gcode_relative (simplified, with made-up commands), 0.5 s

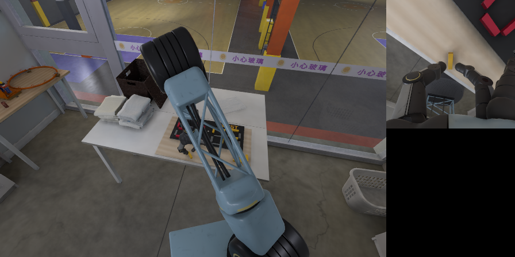R 644 84 61, 0 0 -100, 24 -97 0, 20, tips 0 -23 176, 30 125 157, 0 21 178, -30 124 157. Camera 18 188 928, 67 -13 -73, -19 -98 0

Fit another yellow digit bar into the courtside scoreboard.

G91 G1 X0.2 Y0.7 Z-22.2 A0.0 B0.0 C0.0 S20.7
